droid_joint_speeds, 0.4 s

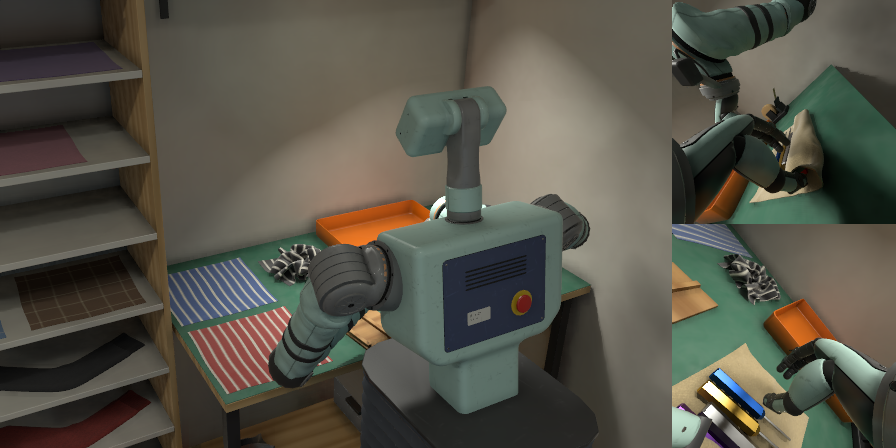R joints 41 60 -41 126 61 -93 87, 477 -205 68, 0 0 -100, 100 9 0, 32, tips 13 17 104, 18 61 105, 3 61 105. L joints 36 14 -54 110 38 -57 22, 376 -145 41, 17 -39 -91, -36 83 -42, 42, tips 13 -12 105, 18 -67 105, 3 -67 105. Torso joints 197. Base. Camera -899 811 1013, 78 -44 -44, -49 -87 2

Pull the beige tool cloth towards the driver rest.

[0.00, 0.00, 0.00, 0.00, 0.00, 0.00, 0.00, 0.60, 0.000, 0.000, 0.000, 0.000, 0.000, 0.000, 0.000, 0.000, 0.000, 0.00, 0.02, 0.00, 0.03, 0.04, -0.07, 0.03, 0.67, 0.000, -0.010, 0.000, 0.000, 0.015, 0.000, 0.000, 0.015, 0.000, 0.000, 0.000, 0.000, 0.000]
